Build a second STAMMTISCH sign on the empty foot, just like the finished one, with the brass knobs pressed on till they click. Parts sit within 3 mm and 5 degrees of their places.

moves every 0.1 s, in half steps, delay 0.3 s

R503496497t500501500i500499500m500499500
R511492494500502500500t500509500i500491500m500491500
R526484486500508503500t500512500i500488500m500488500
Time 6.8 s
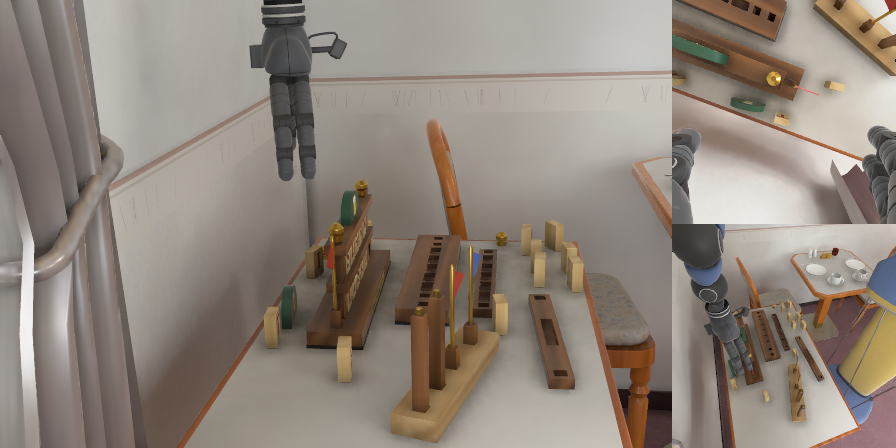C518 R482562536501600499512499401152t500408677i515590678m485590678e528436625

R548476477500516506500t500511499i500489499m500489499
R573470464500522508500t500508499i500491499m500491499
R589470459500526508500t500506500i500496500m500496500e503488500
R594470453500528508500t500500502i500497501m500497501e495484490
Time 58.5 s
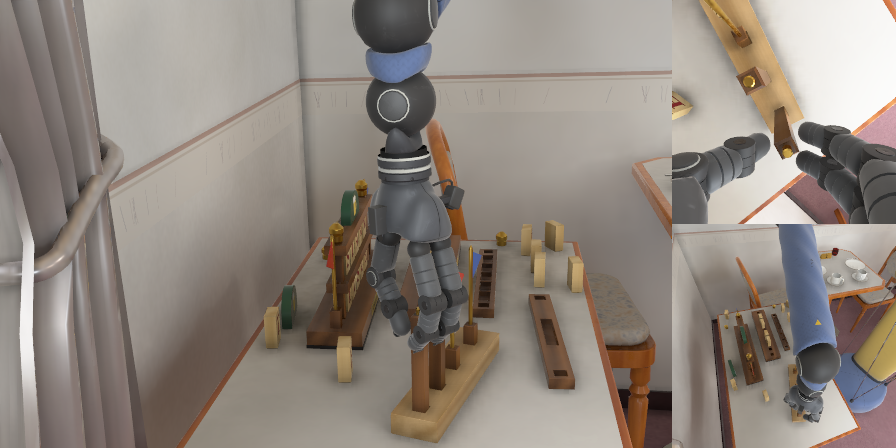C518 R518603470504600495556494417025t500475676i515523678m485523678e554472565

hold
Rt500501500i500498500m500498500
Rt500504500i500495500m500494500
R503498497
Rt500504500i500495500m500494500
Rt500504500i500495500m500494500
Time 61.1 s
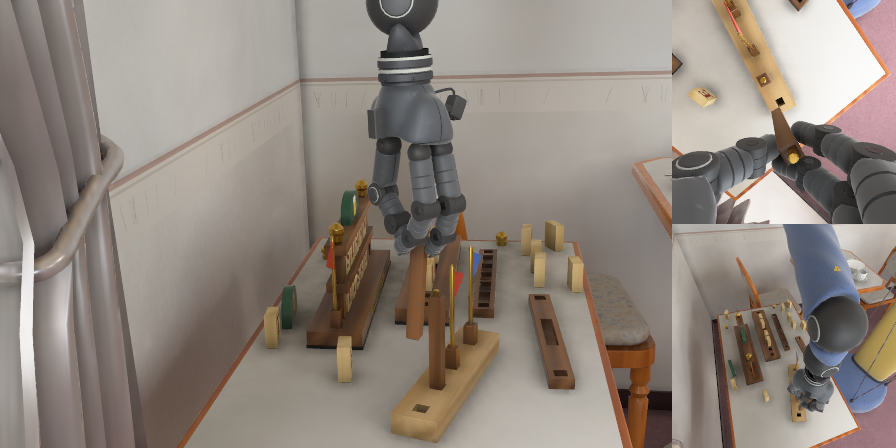C518 R519572471503600495556494417000t500487675i515515679m485499673e554454572

R514502597501492499500e524504584
R515522600500492500500e527514584
R514532597500492500500t500514494i500480492e529518584
R516538596501490499500e529520575
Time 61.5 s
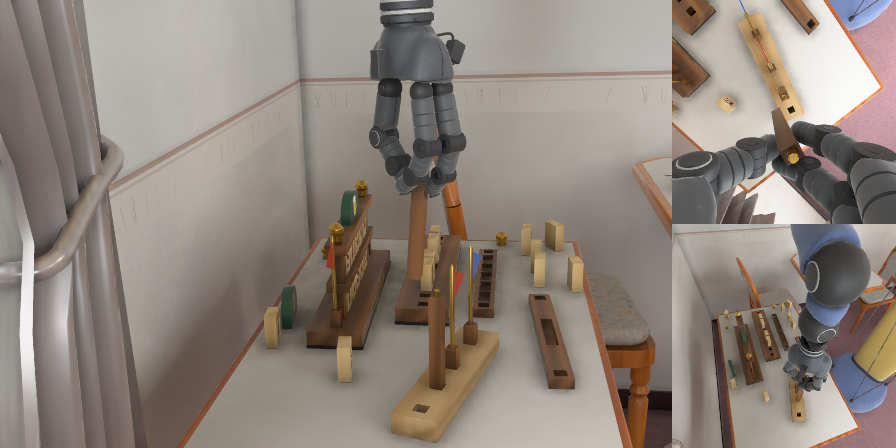C518 R520561482503600495558494419000t500487675i515515679m485499673e558444585

R517540594501490499500e530520571
R516538596501490499500
R514538597501490501500
R514538594501492501500
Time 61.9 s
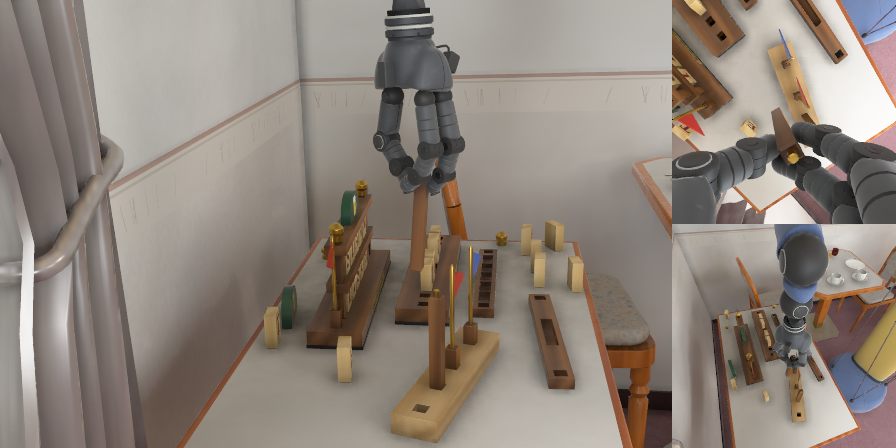C518 R523567507503600495564494423000t500487675i515515679m485499673e564446603

R516540596500492500500e540516566
R516540596500492500500
R514538594501492501500
R514538594503492500500
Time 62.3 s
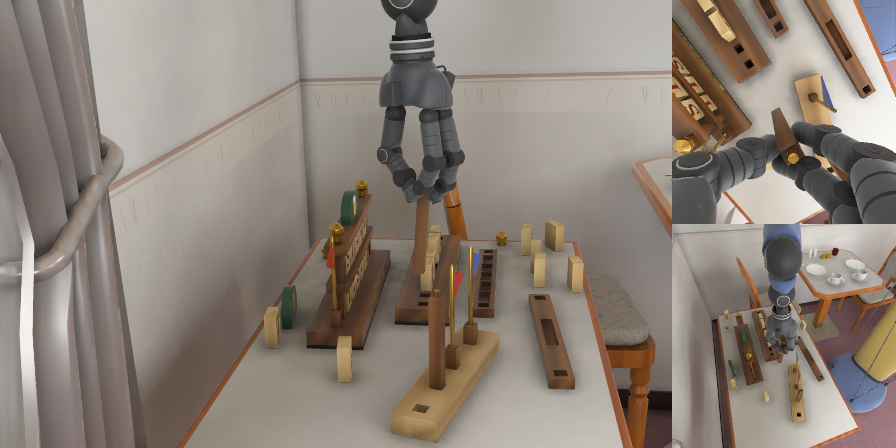C518 R526576528503600496569494428000t500487675i515515679m485499673e572451619

R512538582500494500500
R512542567500496500500i500479491m500497499e530518541
R509538543
R504528517
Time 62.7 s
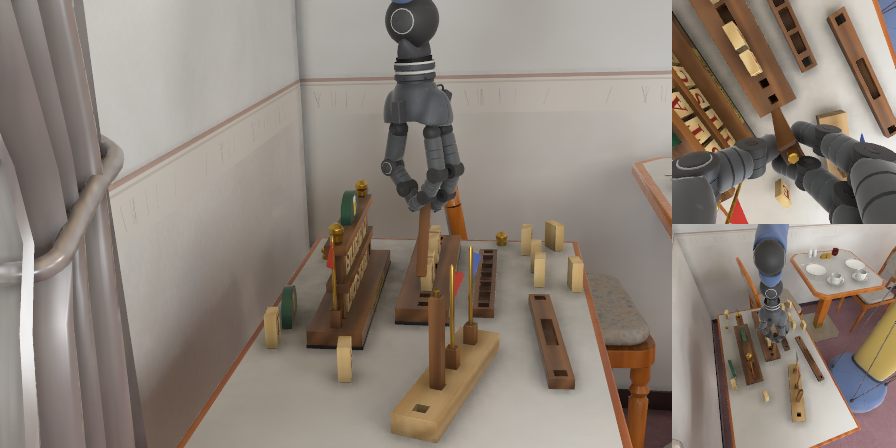C518 R529586549504600496573495432000t500487675i515515679m485499673e581454633

R503516503
R501504499
hold
hold
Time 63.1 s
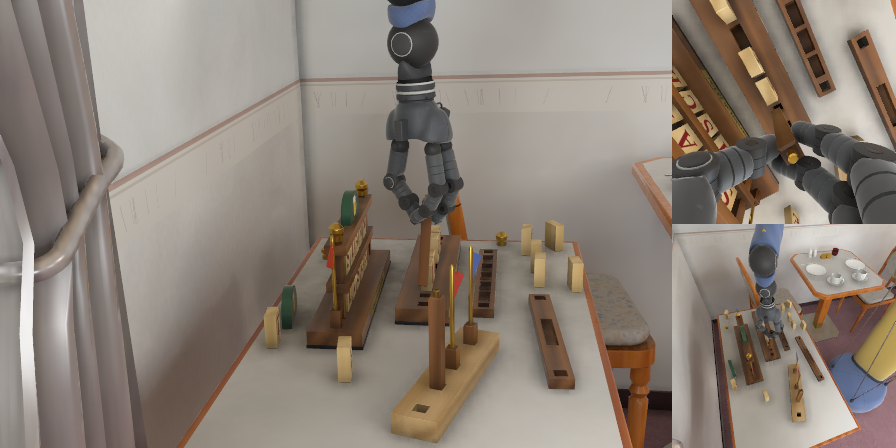C518 R530595560504600496575494434000t500486675i515515679m485499673e586457638

hold
R500498500499500499500
R497500500497502494500
R497500500497504492500
R497502500497504492500
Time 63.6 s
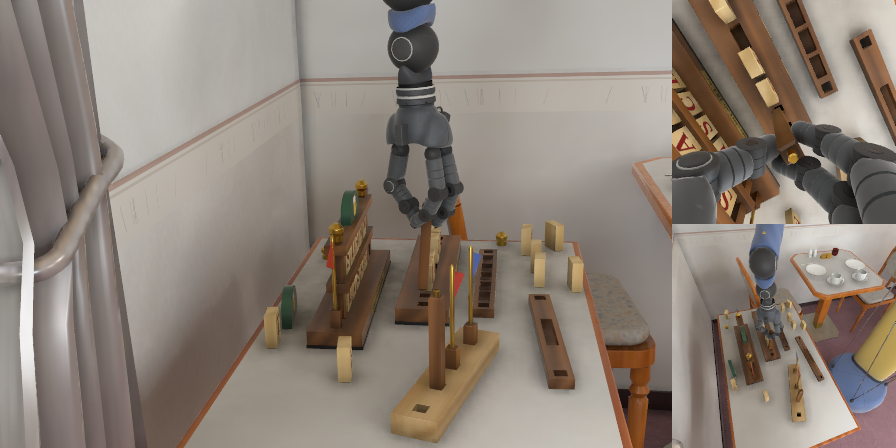C518 R530595560504600496575494434000t500486675i515515679m485499673e586458638

R499504501
R501506499
R503506497
R501506499
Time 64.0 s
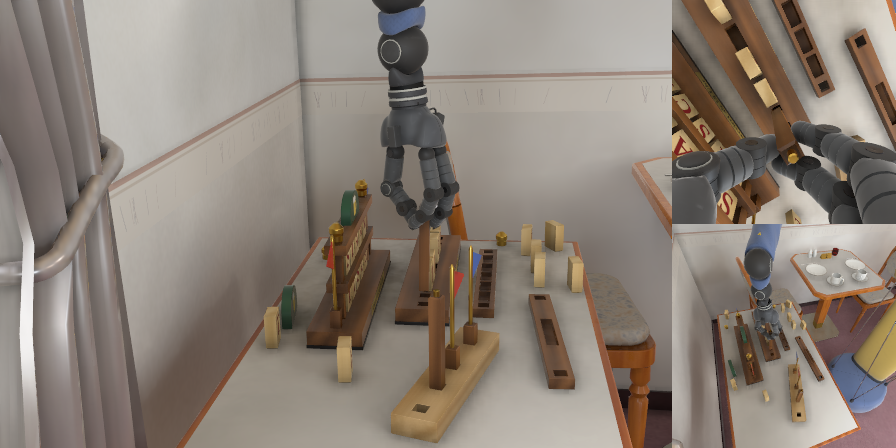C518 R529596560509599493573489432000t500486675i515515679m485499673e585459637

R501506499t500513495i500478490
R501508499
R503508497
R504506498
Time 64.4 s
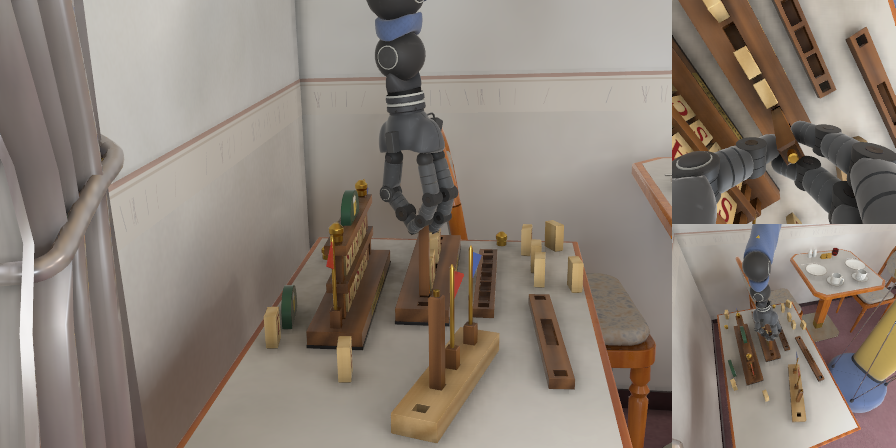C518 R529598560510599493572488432000t500486675i515515679m485499673e584460637

R504506498
R501508499
R501508499
R503506497
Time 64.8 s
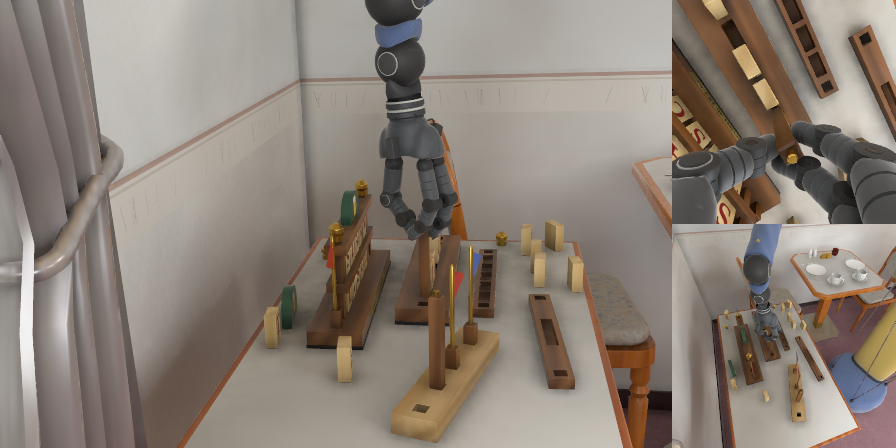C518 R529601560510599493572488432000t500486676i515515679m485499673e584461636

R503506497
R501506499
R503504500
hold
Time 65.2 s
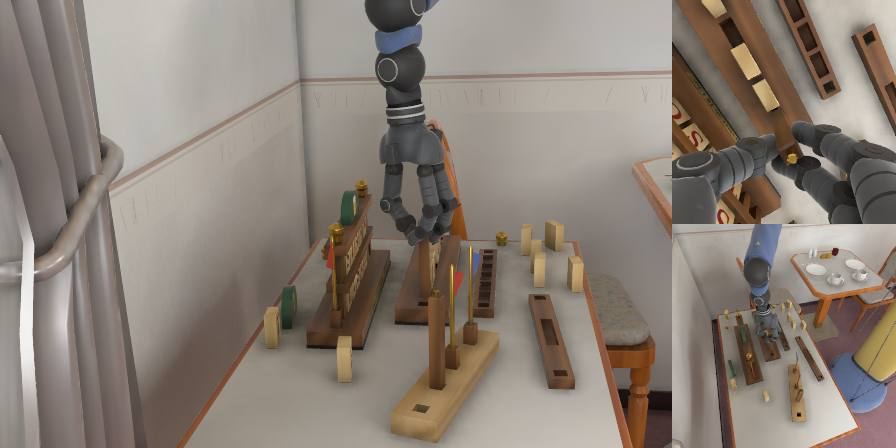C518 R529603560510599493572488432000t500486676i515515679m485499673e584463636

hold
R501500499t500512495i500480491
Rt500506498i500491497m500499500
Rt500499500i500501500m500501500
Rt500498500i500502500m500502500
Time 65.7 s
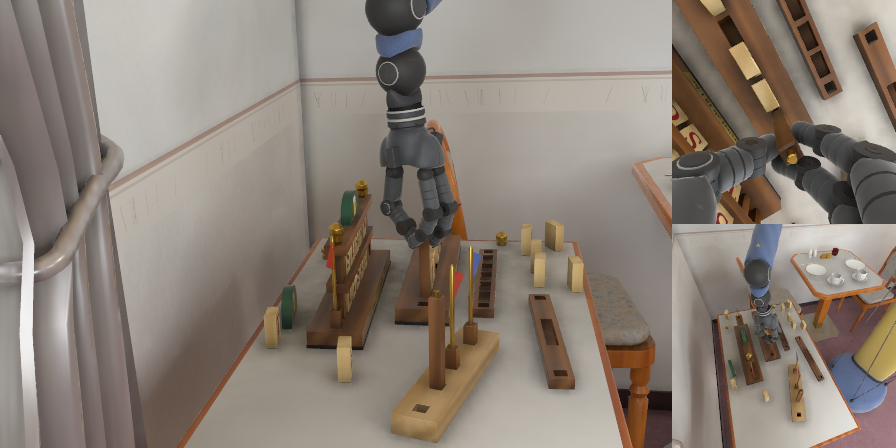C518 R529604560509599493572489432000t500486676i515515678m485499673e584463636

Rt500497500i500502500m500503500
Rt500496500i500503500m500504500
Rt500491500i500507499m500515502
Ri500505499m500517503
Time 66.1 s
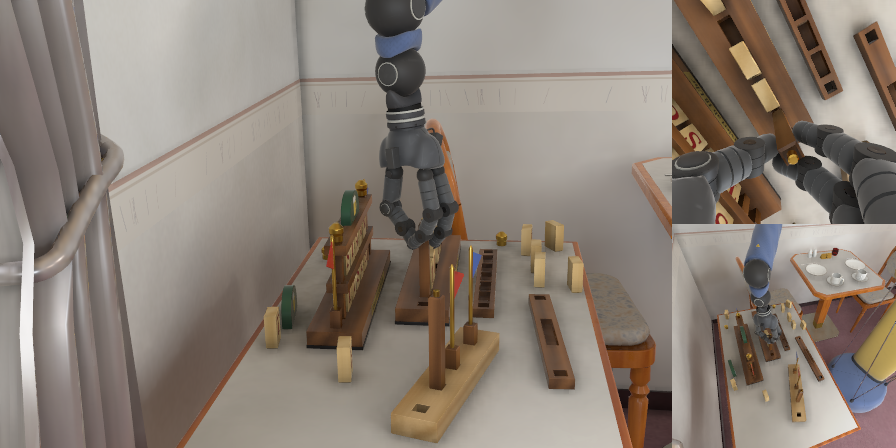C518 R529604560510599493572488432002t500484676i515518679m485500673e584464636

Rt500496501i500502500m500515504
Rm500509503
Ri500499500
R501482499m500503501e500492500
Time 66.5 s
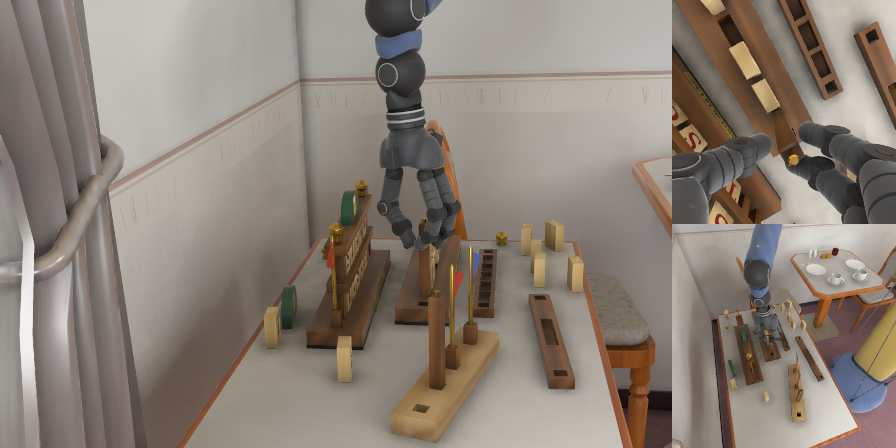C518 R529604560509599493572489432020t500476676i515523678m485515676e584464636

R503464497e499480501
R502440486
R502420472500502500500
R498418449500504500500
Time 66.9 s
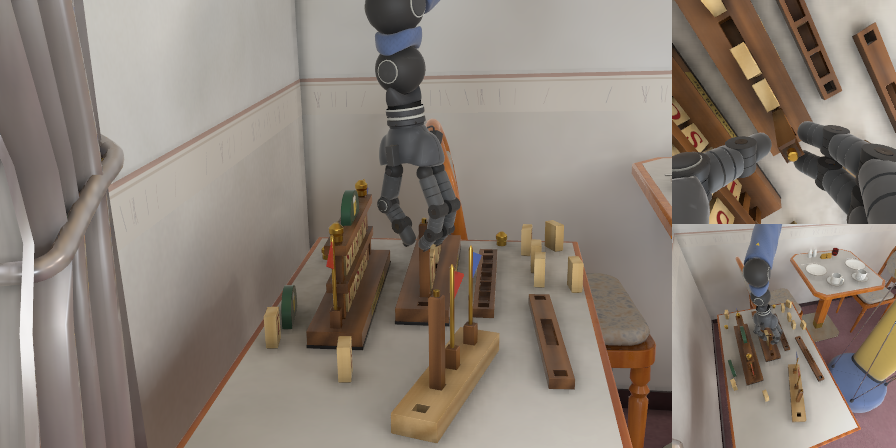C518 R529602560509599493572489432023t500476677i515522678m485521678e584463636

R498436425500506500500
R497458405501508501500e459484447
R497478394501508501500
R495488390501510501500
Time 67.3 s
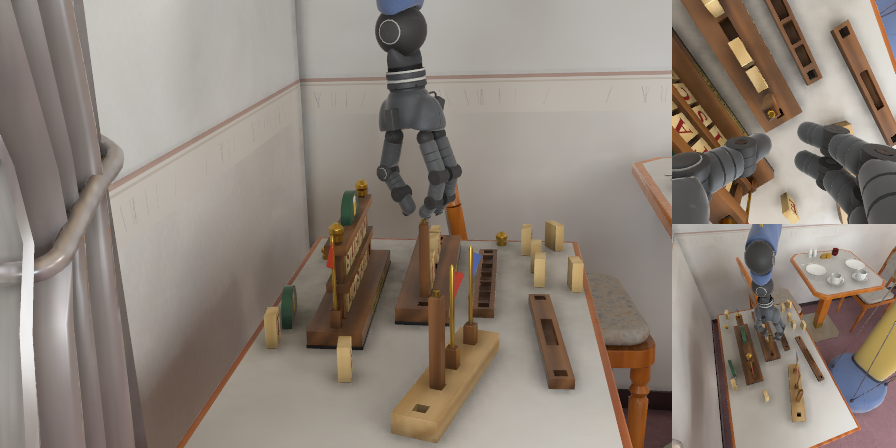C518 R529587553509599493571489431023t500476677i515522678m485522678e584456636

R496496388501510501500
R498496390501510501500e453510421
R498498390500510503500e457508420
R496496388502510504500e458512416
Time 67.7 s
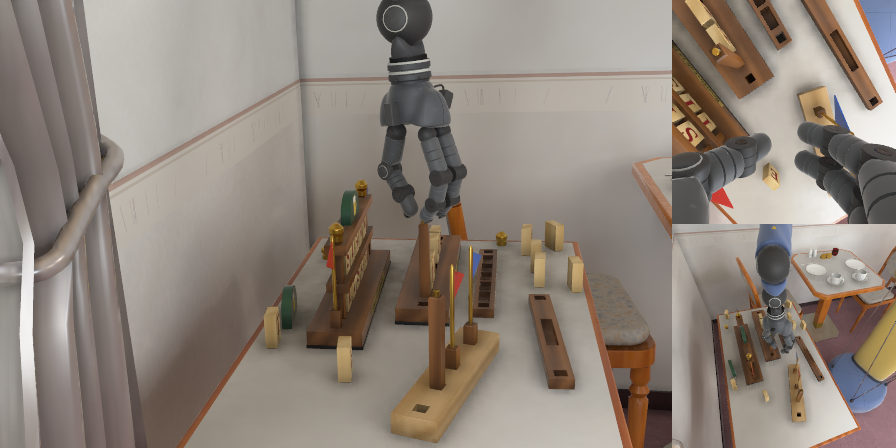C518 R527583533507600493567490426023t500476677i515522678m485522678e574454622

R496498388500510503500e461514415
R495506393500508503500
R498522398501508501500
R499538418501506501500
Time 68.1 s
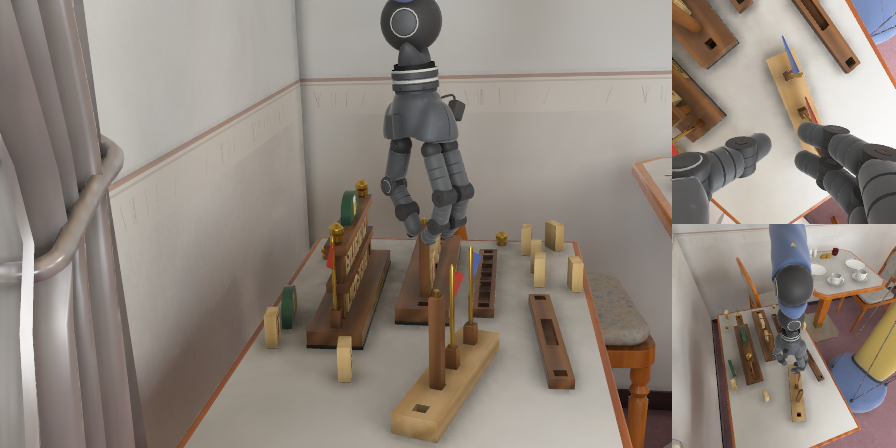C518 R526583509506600494561492421023t500476677i515522678m485522678e564456604

R499552445500504503500
R502550472
R502538489e496524483
R503520497
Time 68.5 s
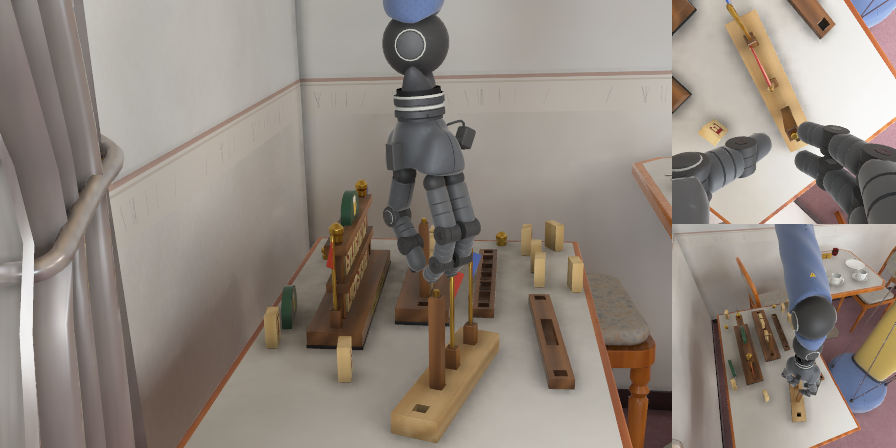C518 R525590486505600496556494417023t500476677i515522678m485522678e557461585

hold
hold
hold
R504514498
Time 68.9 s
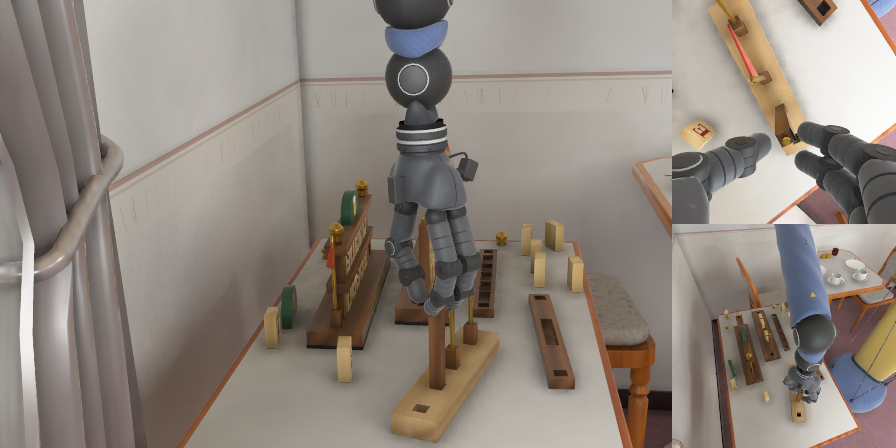C518 R525597484504600495556494417023t500476677i515522678m485522678e556466580

R504528498
R504530498
R504522498
R504512498
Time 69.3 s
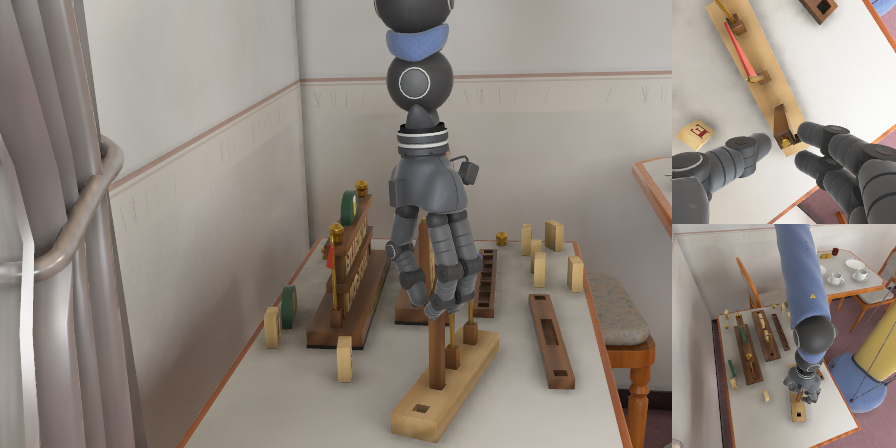C518 R525598483504600495556494417023t500476677i515522678m485522678e556467580

R501502499
R501498499
hold
Rt500505500i500496500m500495500
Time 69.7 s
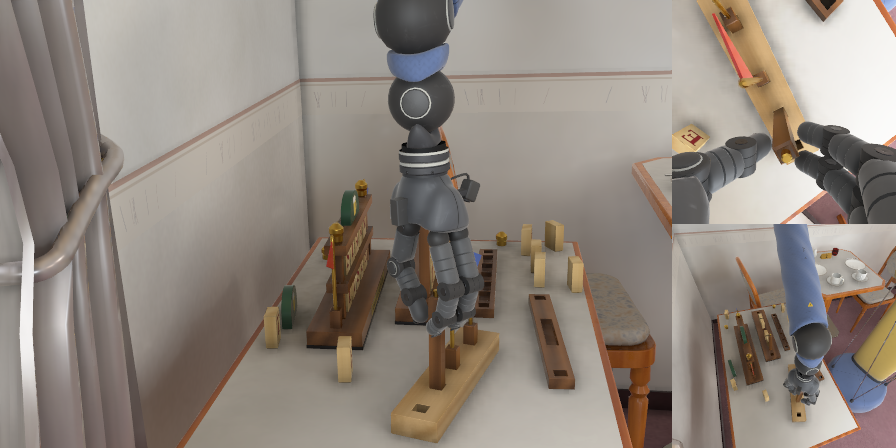C518 R525604483504600495556494417023t500476677i515522678m485522678e556471579

Ri500495500
Rt500506500i500495500m500494500
Rt500506500i500495500m500494500
Rt500505500i500495500m500494500
Rt500501500i500499500m500494500
Rm500494499
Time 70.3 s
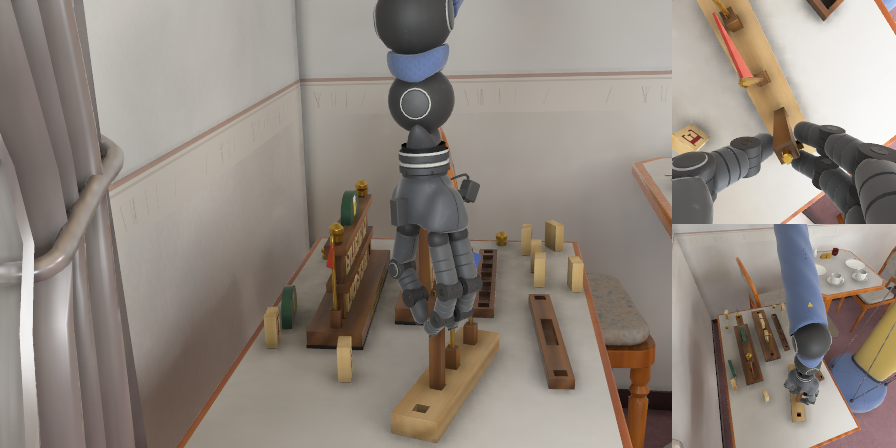C518 R525604483504600495556494417014t500481677i515518678m485517678e556471579

Rt500502499i500497499m500499499
Rt500510496i500492497m500495497
Rt500517493i500487495m500491496
R501494499t500520491i500483493m500488495
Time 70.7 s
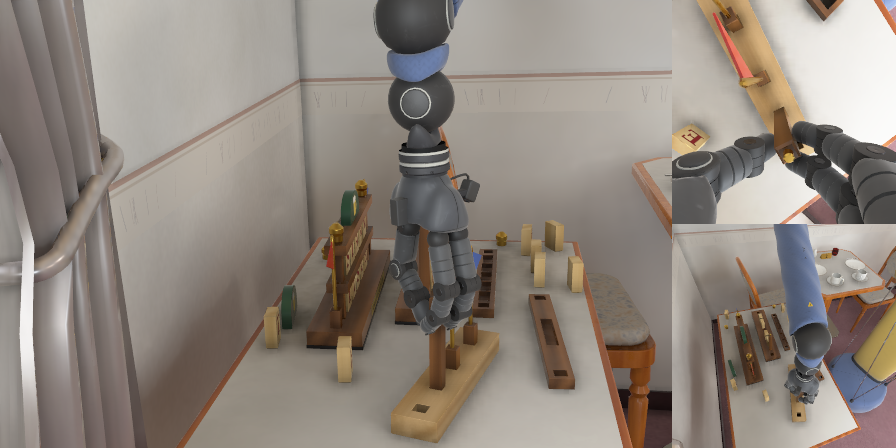C518 R525604483504600495556494417008t500483677i515517679m485510678e556471579

R501480499i500482493
R501462499t500516492i500480492
R504440498
R504420498e502452513
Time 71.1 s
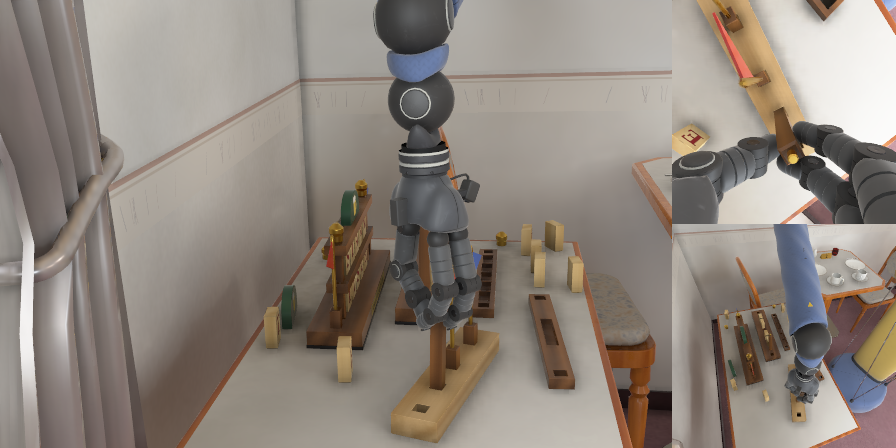C518 R525604483504600495556494417000t500488676i515517679m485502675e556471579

R501404499
R504394498
R504392504
R503392514e508438524
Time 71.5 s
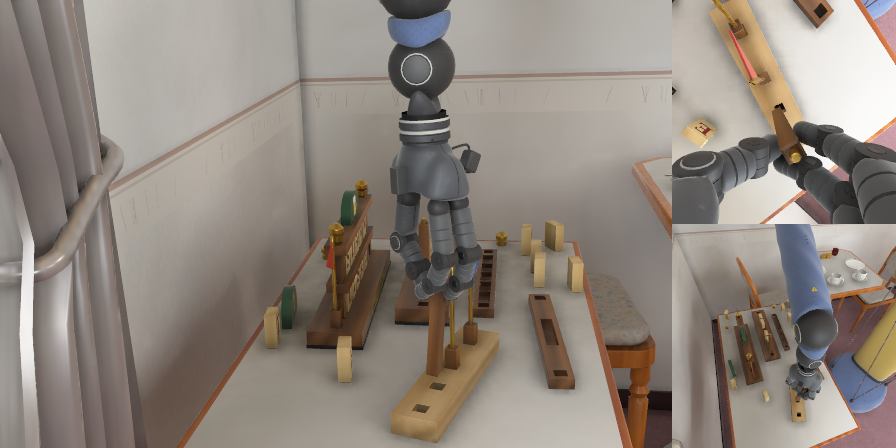C518 R525592484503600495556494417000t500488676i515517679m485501674e556463582

R507404536e516440542
R511416556500498500500e524444557
R514438580501496499500e531436567
R514458594501496499500e537442575
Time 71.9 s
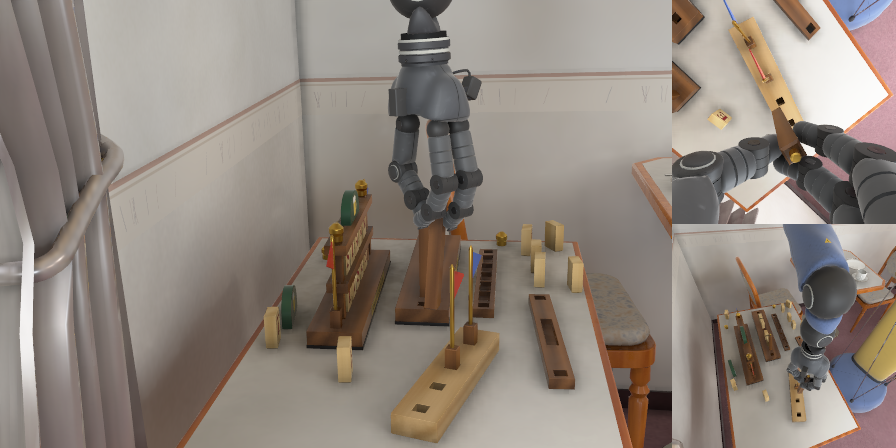C518 R526572485503600495556494417000t500488676i515517679m485501674e557450586

R516482601501494499500e541476586
R515496603501494499500e542498587
R513504604501496499500e543506583
R516510604501496499500e546510583
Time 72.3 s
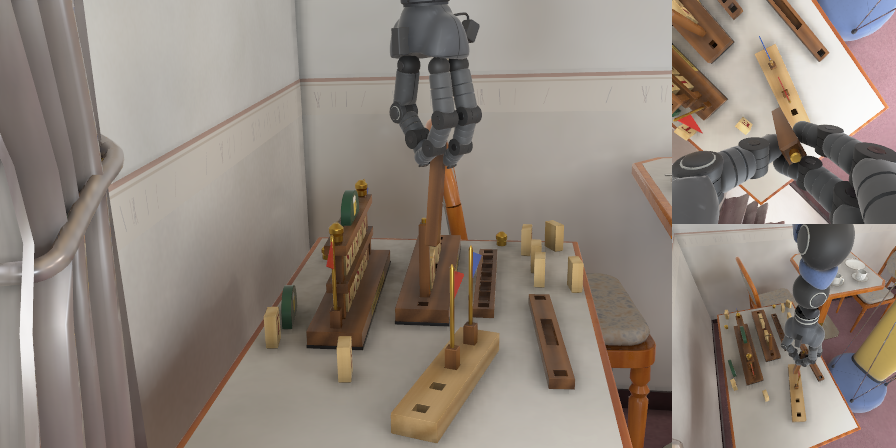C518 R528555502503600495558494418000t500488676i515517679m485501674e564436601

R516510604501494499500e549510580
R517510603500494500500e553510578
R516510604500494500500e556510575
R515508603503494500500
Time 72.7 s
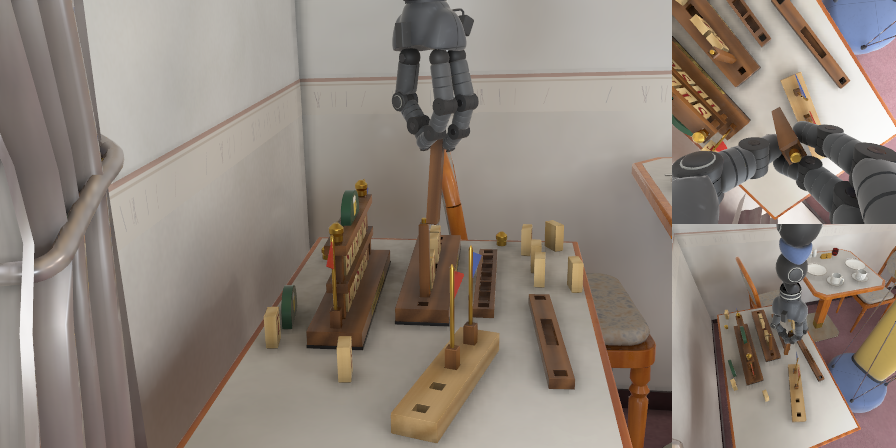C518 R531556525503600495561494421000t500488676i515517679m485501674e575436620

R515508603503494500500t500515493i500479491
R515510603500492500500
R516510604500494500500e561512561
R516510604503494500500e559508557
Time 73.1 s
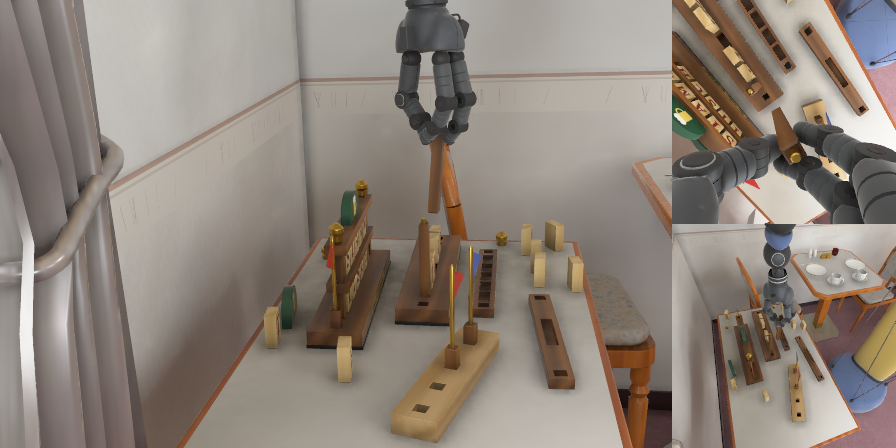C518 R534559548504600495564494424000t500488676i515517679m485501674e587438637

R516508601503494500500e561512555
R516508601500494500500e562516551
R516510604500494500500e565516551
R516510604503494500500
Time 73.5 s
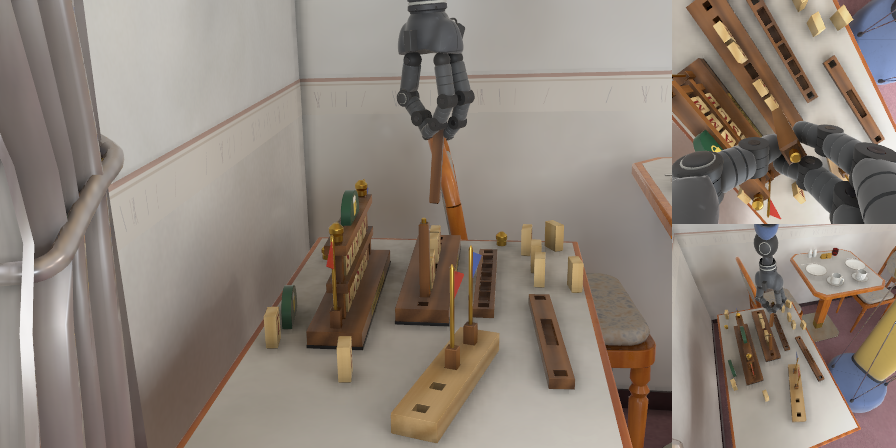C518 R536562569504600495568493427000t500488676i515517679m485501674e601440652

R516516601503494500500
R516524598
R514538594501496501500
R513550587501496501500
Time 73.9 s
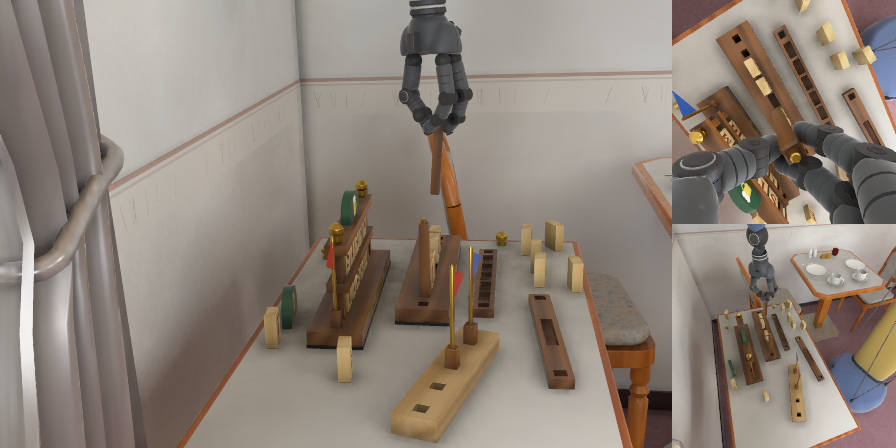C518 R539565595504600495572493431000t500488676i515517679m485501674e615443663

R512566573501496501500
R510578555
R506580532501498501500
R503570514
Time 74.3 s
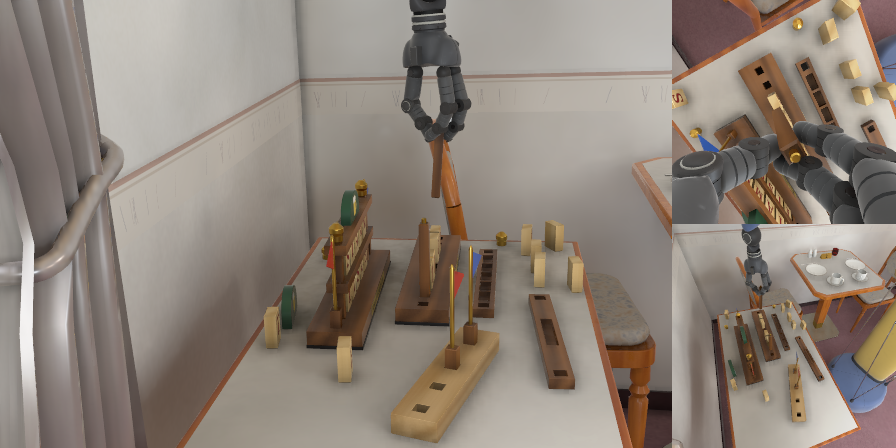C518 R542572613504600495574494433000t500488676i515517679m485501674e626449670

R502550504
R503530500
R504512498
R503500497
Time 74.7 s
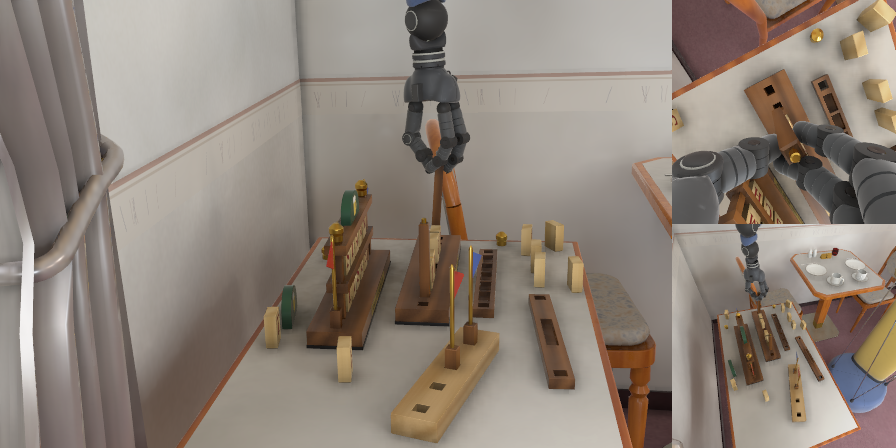C518 R543589624505600495575494434000t500488676i515517679m485501674e626455670

hold
hold
Rt500514494i500478491
hold
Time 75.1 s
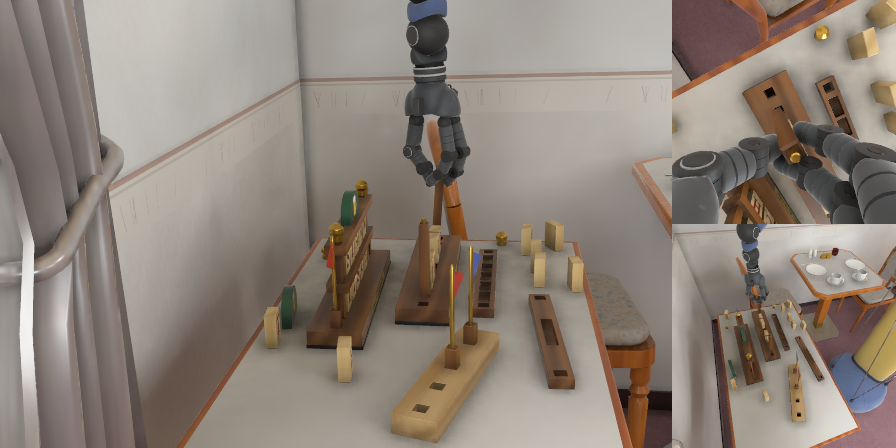C518 R543596625504600496575494434000t500488676i515517679m485501674e625457670

R503496497
Re490496493
hold
hold
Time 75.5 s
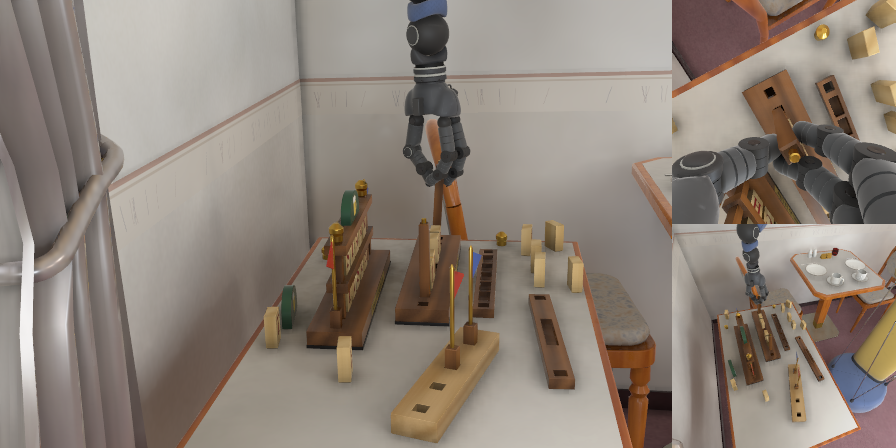C518 R543596625504600496575494434000t500488676i515517679m485501674e625457670

R501496499
R499498499498502496500
R496500499498504493500
R494502500498506493500
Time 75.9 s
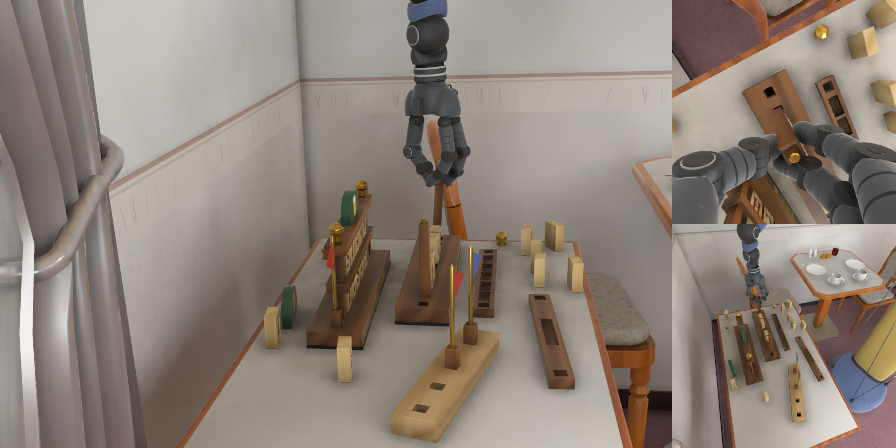C518 R543596625504600496575494434000t500488676i515517679m485501674e625456670

R494502500497506494500
R499502499
R501506499
R503508500501500499500
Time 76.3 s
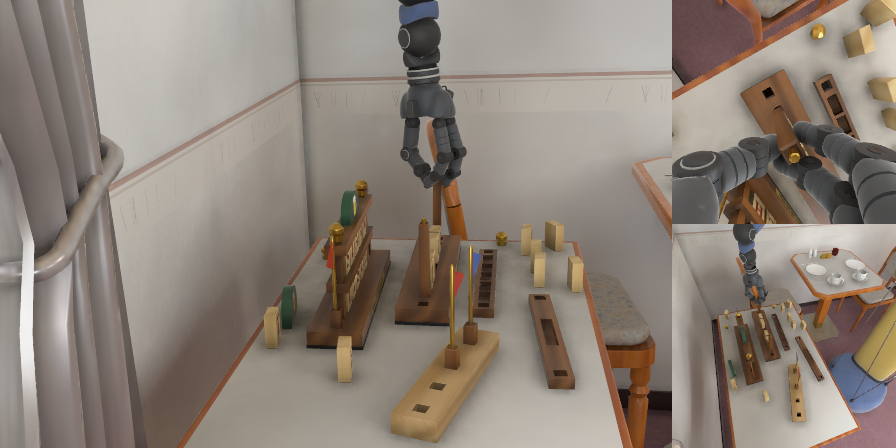C518 R542597625508599494572490432000t500488676i515517679m485501674e622456668

R503506500
R503506497500500500500
R503506497
R501506499i500477490m500496498
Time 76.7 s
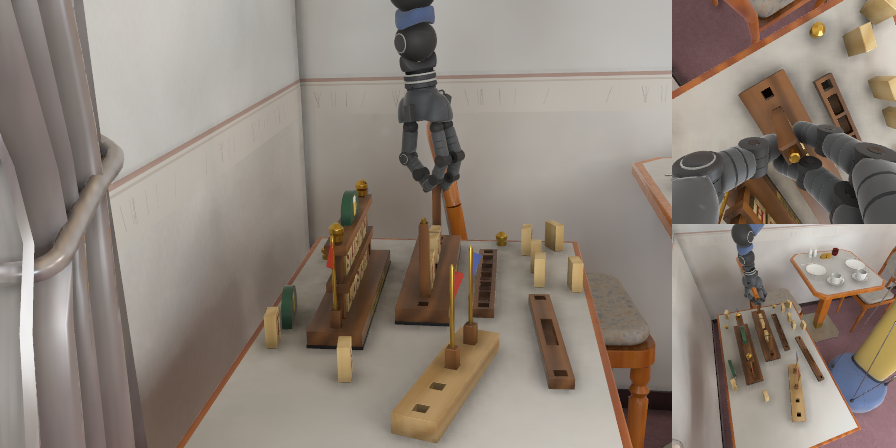C518 R541599625510599494572488431000t500488676i515517679m485501674e620457667

R501506499
R504508498
R504508498
R501506499
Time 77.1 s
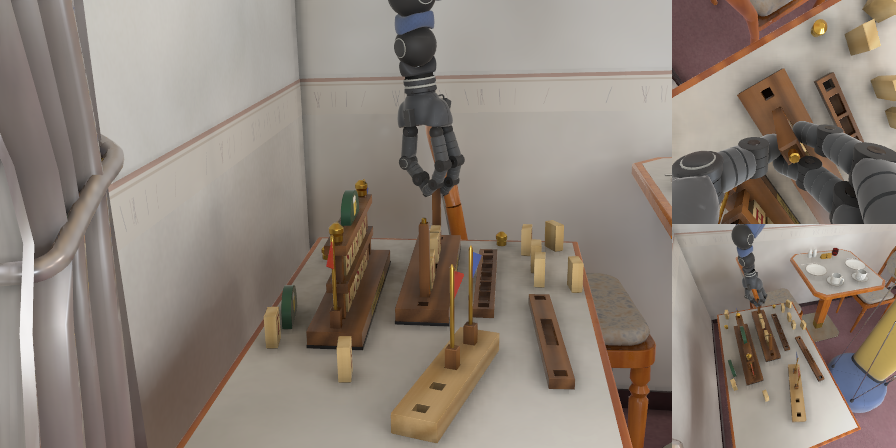C518 R541601625510599493572488431000t500488676i515517679m485501674e619458666

R501506499e487500494
R503506497
R503506497
hold
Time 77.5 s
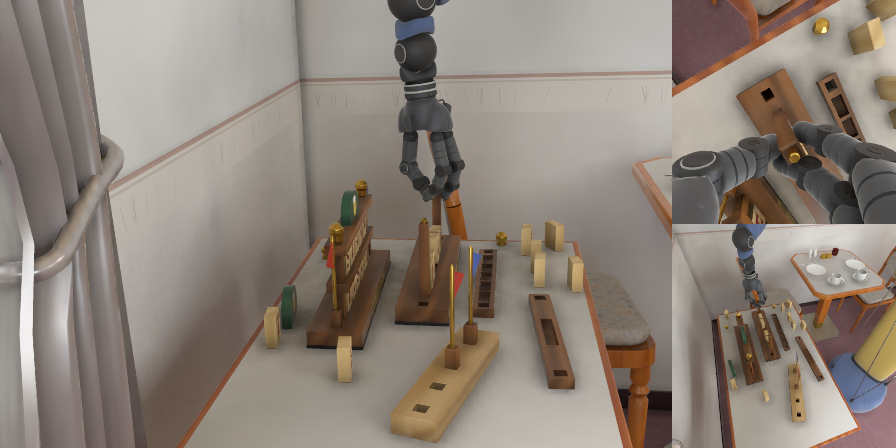C518 R541603625510599493572488431000t500488676i515517679m485500674e618459666

hold
hold
Rt500507497i500488495m500498499
Rt500499500i500499500m500499500
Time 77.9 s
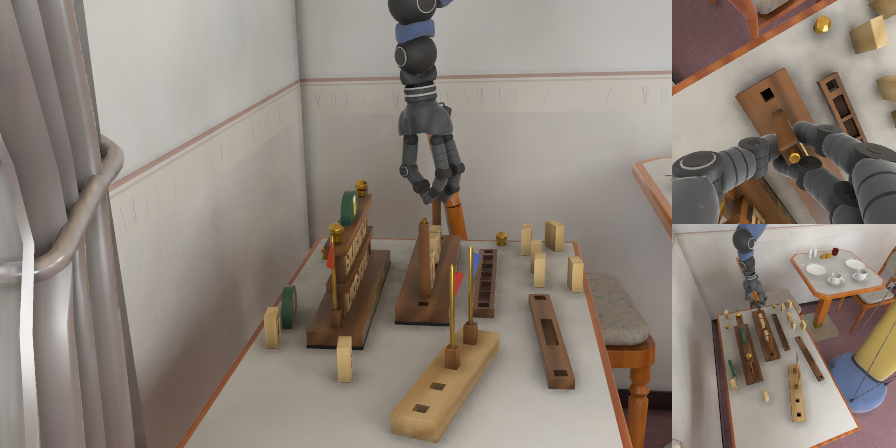C518 R542604625510599493572488431000t500488676i515517679m485500674e618459666

Rt500498500i500501500m500502500
Rt500497500i500502500m500503500
Rt500497500i500503500m500505500
Rt500492500i500507499m500514502
Rt500489500i500509499m500518503
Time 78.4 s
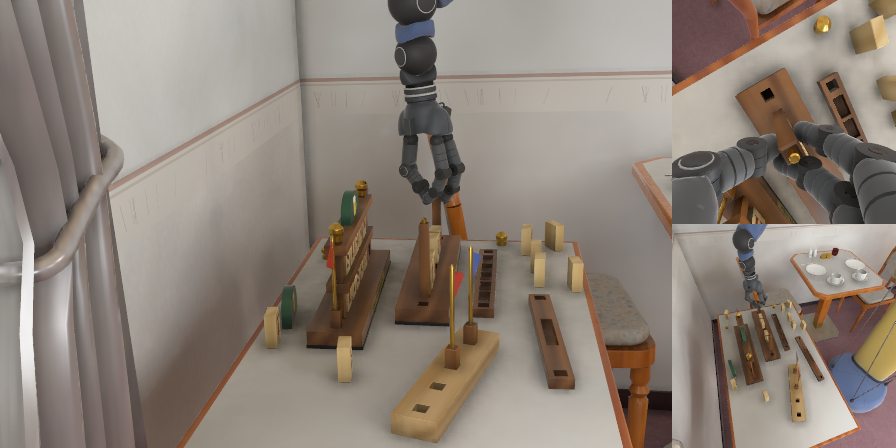C518 R541604625510599493572488431000t500487676i515518679m485501674e617459665

Rt500492500i500505499m500516503
Ri500501500m500511502
Ri500498500
R501486499
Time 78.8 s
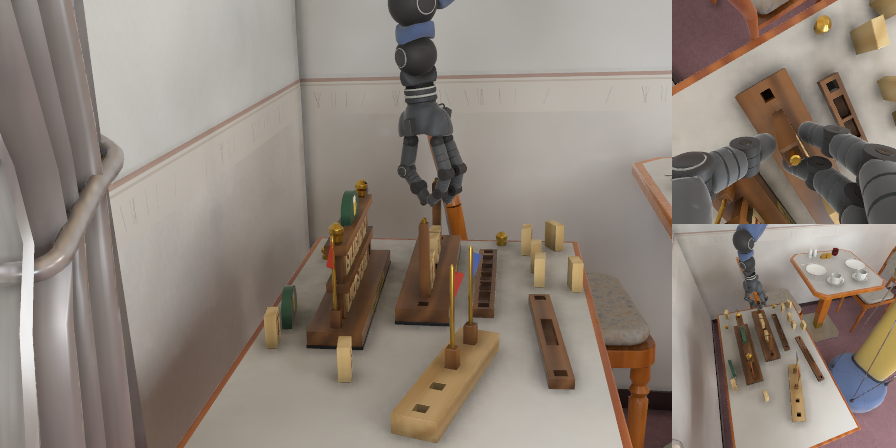C518 R542605625510599493572488431018t500479676i515524678m485513676e618459666

R501470499
R500446500
R496424502
R488420508500498500500
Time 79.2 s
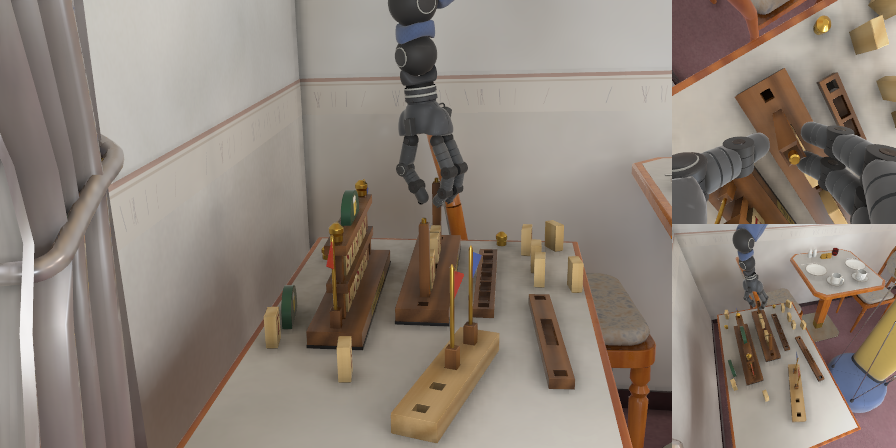C518 R542604625510599493572488431027t500475676i515525678m485523677e618458666

R475434515501494501500
R460458523501490501500e477480487
R445484531501488501500
R435512538503486503500
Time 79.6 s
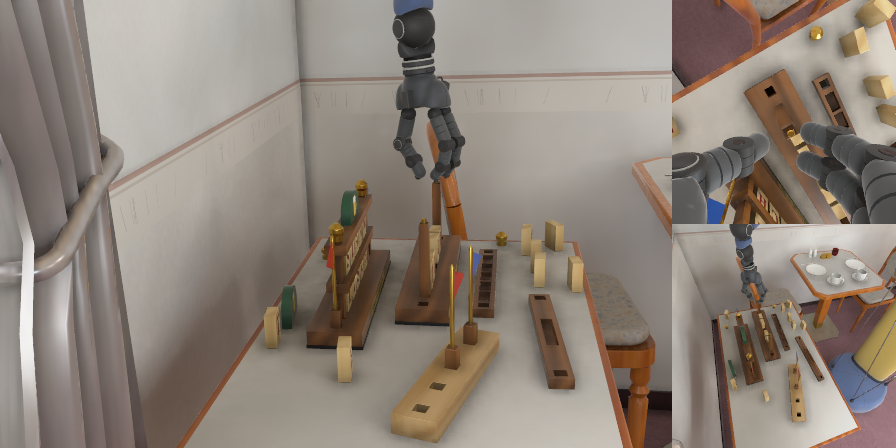C518 R540592626509599493572489431027t500475676i515525678m485524677e622455668

R430536544504484504500
R424546547503480506500
R424552547503478506500
R426556546503478508500e431528448
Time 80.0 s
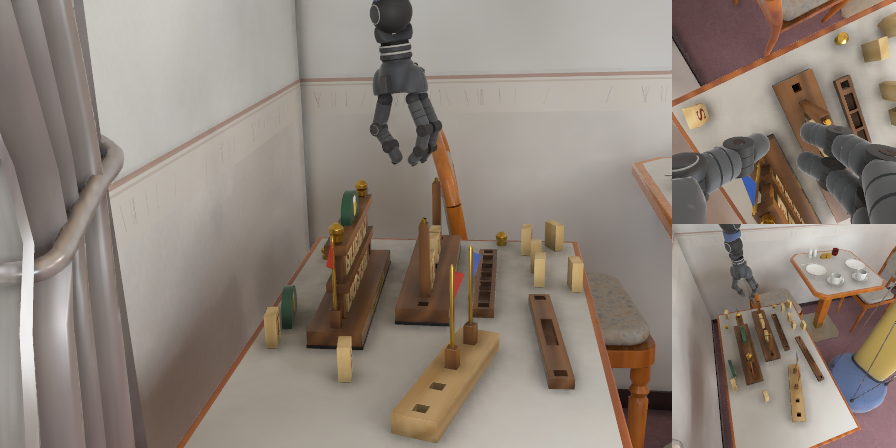C518 R528587633508600495578490438027t500475676i515525678m485524677e615452664

R427558544503480508500e432534441
R435554541503482508500e441556449
R445552534503486506500e454572450
R464550524503492506500e464564459
